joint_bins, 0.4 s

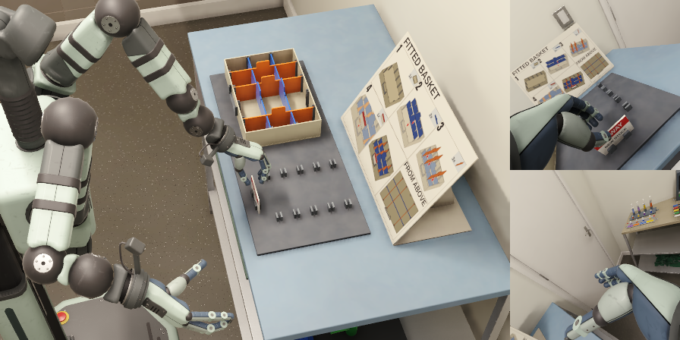R joints 164 -7 -106 137 -81 -7 62, 315 -454 365, 92 30 -26, 20 -92 -34, 81, tips 13 -10 103, 18 89 104, 3 90 105, -11 90 102. L joints 143 -8 27 117 9 19 20, 499 -12 83, 6 -27 -96, -99 12 -10, 19, tips 13 -23 105, 18 -55 106, 4 -55 105, -10 -55 102. Torso joints 700. Base. Camera 226 -1112 1432, 16 63 -76, 96 -27 -2

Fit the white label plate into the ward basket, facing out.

128 128 128 128 128 128 128 255 128 128 128 128 128 128 128 128 128 128 128 128 113 121 127 123 128 141 128 21 128 122 128 128 133 128 128 132 128 128 132 128 128 128 128 128
